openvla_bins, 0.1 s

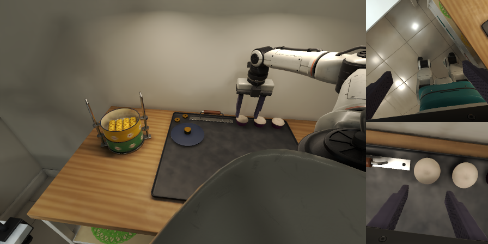R 281 -33 777, 3 74 67, 99 8 -13, 67. L -250 51 67, 0 77 63, 61 -50 62, 128. Base. Head -53 39. Camera 551, 0 -77 -63

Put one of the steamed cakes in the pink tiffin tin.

145 128 134 129 140 140 134 128 128 128 128 128 128 255 128 128 128 128 128
